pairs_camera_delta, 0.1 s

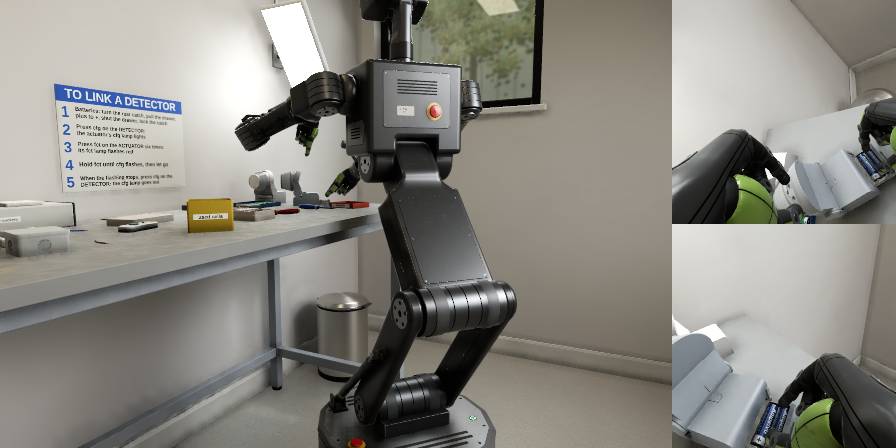R -30 -117 1799, -70 72 3, -7 -12 99, 13, tips 14 27 124, 15 66 125, 7 44 75, -10 40 66, -21 39 59. L -106 -264 1739, -21 97 9, 10 11 -99, 12, tips 15 -28 124, 15 -66 125, 7 -43 74, -10 -40 66, -22 -39 59. Base. Camera 988, -1 -99 -12

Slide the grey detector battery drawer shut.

R: position x=+7 y=-13 z=-1 rotation rx=+0.1 ry=+0.0 rz=+0.0 grip=+1 thumb thumb_x=+0 thumb_y=+0 thumb_z=+0 index index_x=+0 index_y=+0 index_z=+1 middle middle_x=+0 middle_y=+0 middle_z=+0 ring ring_x=+0 ring_y=+0 ring_z=+0 little little_x=+1 little_y=+0 little_z=+0 | L: position x=+0 y=+0 z=-1 grip=-1 thumb thumb_x=+0 thumb_y=+0 thumb_z=+0 index index_x=+1 index_y=+1 index_z=+0 middle middle_x=+0 middle_y=+0 middle_z=+0 ring ring_x=+0 ring_y=+0 ring_z=-1 little little_x=+0 little_y=+0 little_z=+0 | base forward=+0 left=+0 turn_left=+0.0
